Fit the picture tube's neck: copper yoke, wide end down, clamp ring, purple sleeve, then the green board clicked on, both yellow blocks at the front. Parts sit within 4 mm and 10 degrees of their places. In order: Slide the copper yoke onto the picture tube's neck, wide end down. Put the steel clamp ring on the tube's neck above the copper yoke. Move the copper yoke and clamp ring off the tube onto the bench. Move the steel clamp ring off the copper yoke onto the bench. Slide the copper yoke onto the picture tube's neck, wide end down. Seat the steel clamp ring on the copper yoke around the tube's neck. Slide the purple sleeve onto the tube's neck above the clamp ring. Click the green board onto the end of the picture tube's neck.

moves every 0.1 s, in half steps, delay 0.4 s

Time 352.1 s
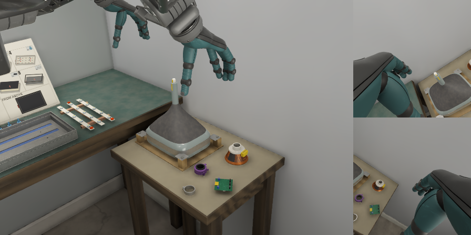C529 R514575425500600499574501567096t515488623i521606624m504606625r487607622e493491324 L464573513500600500426500432096t515512623i521394624m504394625r487393622e370549542

hold
B505500500
B517500500
B533500500
B547500500
B554500500
B554500500
B546500500
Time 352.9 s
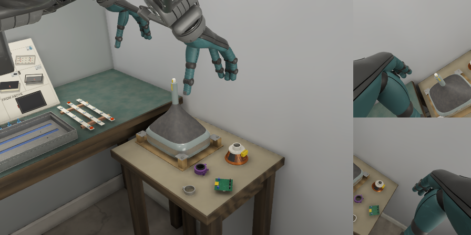C529 R517576428500600499574501567096t515488623i521606624m504606625r487607622e495491326 L467573516500600500426500432096t515512623i521394624m504394625r487393622e372549544

B533500500
B517500500
hold
hold
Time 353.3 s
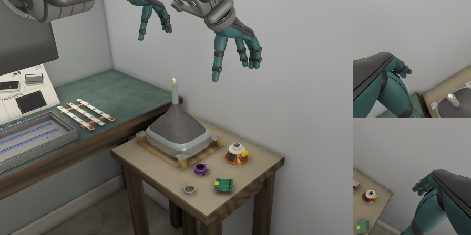C529 R534575443500600499574500567096t515488623i521606624m504606625r487607622e510491340 L484572531501600500426501432096t515512623i521394624m504394625r487393622e387549558

hold
hold
hold
hold
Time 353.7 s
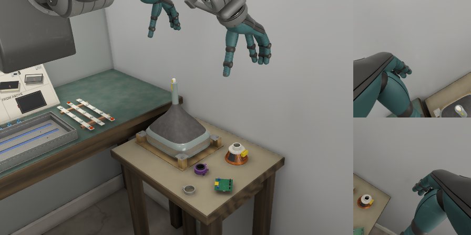C529 R539575448500600499574501567096t515488623i521606624m504606625r487607622e517491347 L489572536500600500426500432096t515512623i521394624m504394625r487393622e394549565

R500502500 L500502500
R500510500e500510500 L500510500e500510500
R500524500e500524500 L500524500e500524500
R500538500e500538500 L500538500e500538500
R500548500e502548501 L500548500e498546499
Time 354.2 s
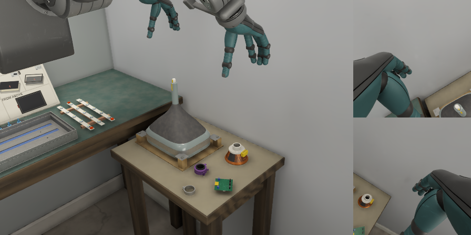C529 R538575447500600499574501567096t515488623i521606624m504606625r487607622e517491347 L488573535500600500426500432096t515512623i521394624m504394625r487393622e394549564

R500552500e503552499 L500552500e498548499
R500550500e503550499 L500550500e498546499
R500544500e500544500 L500544500e500542500
R500542500e500542500 L500542500e500542500
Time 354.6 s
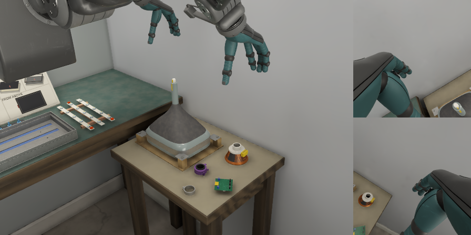C529 R539582447500600499574501567096t515488623i521606624m504606625r487607622e517496347 L489579535500600500426500432096t515512623i521394624m504394625r487393622e394554564

R500540500e500542500 L500540500e500542500
R500542500e500542500 L498542499e500542500
R500542500e500542500 L500542500e500542500
R500540500e500540500 L500540500e500542500
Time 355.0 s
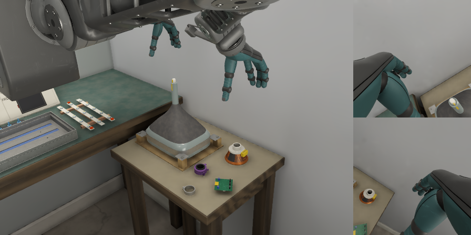C529 R539592447500600499574501567096t515488623i521606624m504606625r487607622e518507347 L489589535500600500426500432096t515512623i521394624m504394625r487393622e394564564

R500536500e498536499 L500536500e502538501
R500526500e496526501 L501526498e504534501
L500512500
hold
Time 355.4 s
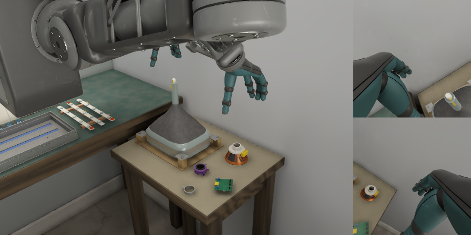C529 R538601447500600499574501567096t515488623i521606624m504606625r487607622e518516347 L488598535500600500426500432096t515512623i521394624m504394625r487393622e394573564

hold
hold
hold
L500500500
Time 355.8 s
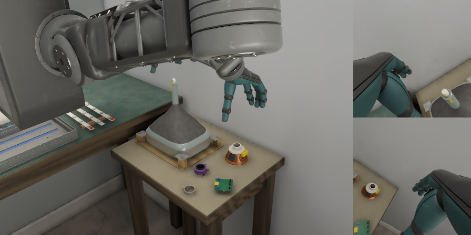C529 R538605447500600499574501567096t515488623i521606624m504606625r487607622e517521347 L488602535500600500426500432096t515512623i521394624m504394625r487393622e394579564

Lr500502500
Li501500500m501500500r500520501
Li502500500r501552487
Li502500500m502500500r502562457
Lr502541447
hold
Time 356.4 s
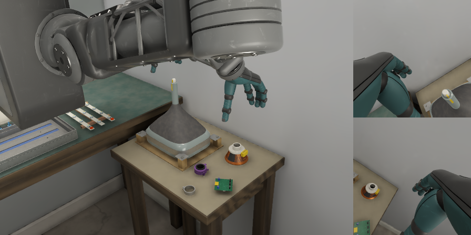C529 R539605447500600499574501567096t515488623i521606624m504606625r487607622e517521347 L488602535500600500426500432096t515512623i521394624m504394625r488395622e394579564

Lr501501487
Lr500500495
R501500498 Lt500495501i501508501m500506500
R508500490 Lt500488501i501515501m500512500
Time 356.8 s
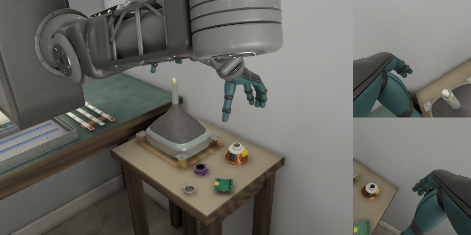C529 R539605447500600499574501567096t515488623i521606624m504606625r487607622e517521347 L488602535500600500426500432096t515512623i523394624m506394625r489460575e394579564

R518500479 L500498500t500487501i500514501m500512500
R528502470 L500496500t500487500i500511500m500512500
R535502464 L503494499t500488500i500511500m500512500
R531500469 L514492490t500487500i500510500m500512500
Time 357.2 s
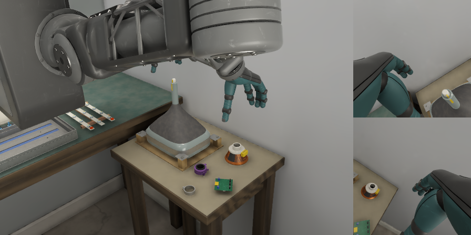C529 R539605447500600499574501567096t515488623i521606624m504606625r487607622e517521347 L488602535500600500426500432095t515509624i524400625m506397625r490460567e394579564

R522498476 L528492481t500494500i500499500
R511500487 L548504467500502500500t500489499i499504499m500505499r500500499
R504500495 L563520455500504500500t500498500i500504500m500504500r501500500
L572538448500506500500t500498500
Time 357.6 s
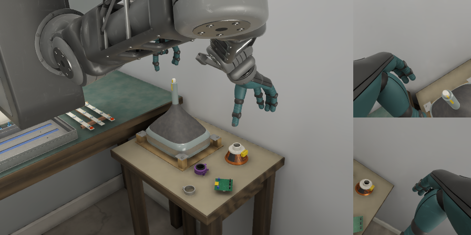C529 R545606440500600499574501567096t515488623i521606624m504606625r487607622e512514346 L489602535500600500426500432062t515492624i524417626m506414625r490460566e394579564

L575550446500506500500t500491499i500505500m500505499r500500499e565514462
L574558448500506500500t502475495i499511498m500512497r500500497e562514459
L574560450501508498500t500501500i500500499m500500501r499500500e557516455
L572562450501508498500i500496500m500496501r500500501e554516452
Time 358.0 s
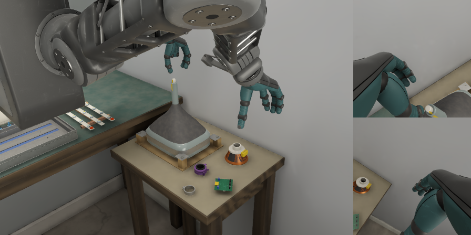C529 R547605438500600499574501567096t515488623i521606624m504606625r487607622e510510346 L498603529500600500426500433047t515483624i523421625m506421625r490460566e405580560

L572562450501508498500e553514447
L572562450501506498500m500498500e553512443
L572562450500506500500
L570566449500508500500
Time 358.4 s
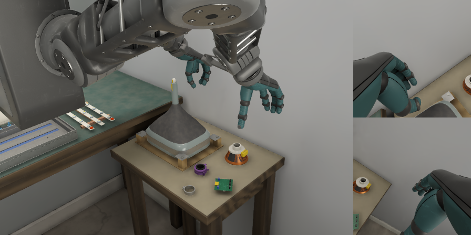C529 R547605438500600499574501567096t515488623i521606624m504606625r487607622e510510346 L516616517500600500422500438032t516473623i523427624m506427625r490460565e419583551

L569570451501508498500e548498439
L560578458499508497500e547484447
L550584467499506497500e539490446
L534586478501506498500
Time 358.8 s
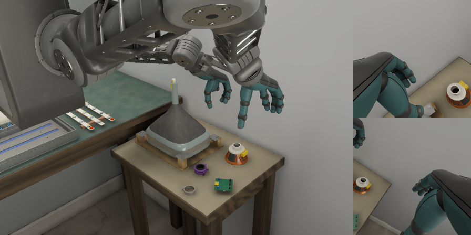C529 R547605438500600499574501567096t515488623i521606624m504606625r487607622e510510346 L530627507499600501419500441045t515483624i523423625m506423625r490460566e430586539

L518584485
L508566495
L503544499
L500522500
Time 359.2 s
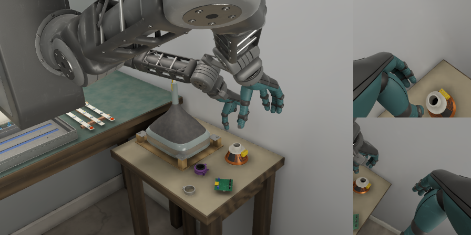C529 R547605438500600499574501567096t515488623i521606624m504606625r487607622e510510346 L544646498500600501416500446045t515483624i523423625m506423625r490460566e440584526

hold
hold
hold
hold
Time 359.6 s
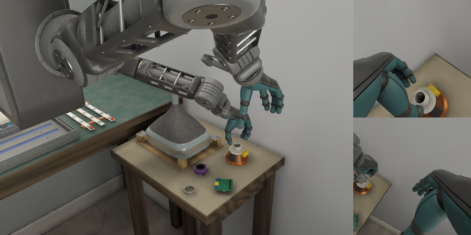C529 R547605438500600499574501567096t515488623i521606624m504606625r487607622e510510346 L545658496500600501415501447045t515483624i523423625m506423625r490460566e442588518

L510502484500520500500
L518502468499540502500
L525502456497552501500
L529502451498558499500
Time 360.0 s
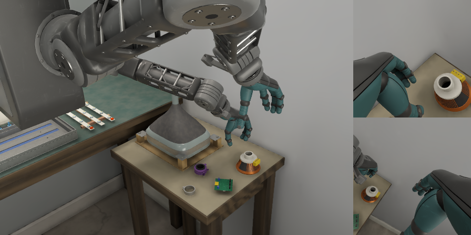C529 R547605438500600499574501567096t515488623i521606624m504606625r487607622e510510346 L545658496500600501415501447045t515483624i523423625m506423625r490460566e442588517

L527502456500552500500
L519502464500542500500e517484476
L511500481498524499500
hold
